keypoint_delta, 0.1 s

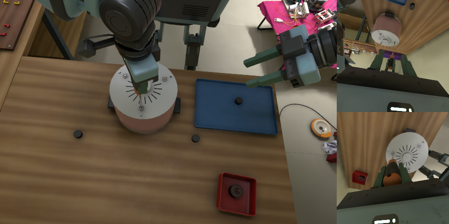R -38 444 267, 0 100 0, -41 0 91, 33. L 217 406 279, -71 71 4, -6 -1 -100, 46. Base. Camera 730, 6 92 40, 100 -7 0

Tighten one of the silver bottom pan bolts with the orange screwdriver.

R500495500490501532510500469 L500500500500499500500499500 B500500500
